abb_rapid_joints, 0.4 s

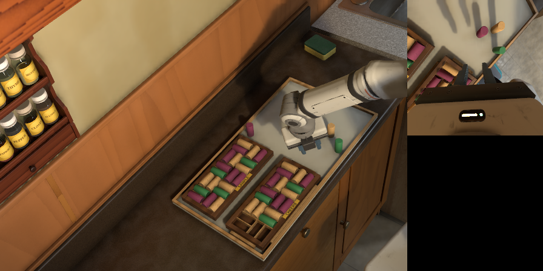R joints -16 10 122 -23 53 64, 464 44 999, 5 -31 -95, -56 -80 23, 33. Torso joints 475. Base. Camera -170 787 2174, 56 -36 -74, -66 -74 -14
MoveAbsJ [-15.9,10.3,121.7,-22.7,52.5,63.9], vmax, fine, tool0;
g_MoveTo 32.7;
Set_torso [474.8];
Set_base [0.0,0.0,0.0];

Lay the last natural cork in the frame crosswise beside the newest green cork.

MoveAbsJ [-8.7,6.9,130.3,-44.4,39.3,87.0], vmax, fine, tool0;
Set_base [0.1,0.0,0.0];
